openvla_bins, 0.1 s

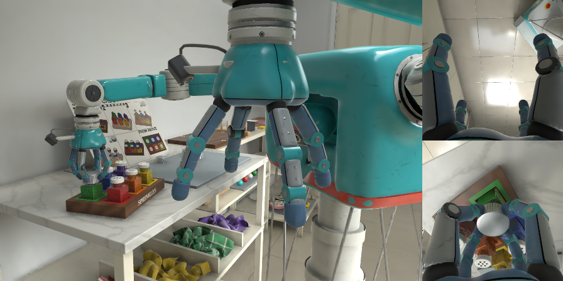R -314 91 841, -1 98 19, 7 -19 98, 35, tips 0 -24 122, 25 0 122, 0 25 122, -24 0 122. L 43 40 309, -1 98 18, -27 -18 95, 126, tips 0 73 123, 73 0 123, 0 -73 123, -73 0 123. Base. Camera 335, 1 -98 -18

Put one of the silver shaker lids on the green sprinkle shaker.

128 128 128 128 145 132 40 128 128 128 127 128 128 128 127 128 128 128 128 128 128 128 128 128 128 255 128 128 128 128 128 128 128 128 128 128 128 128 128 128 128
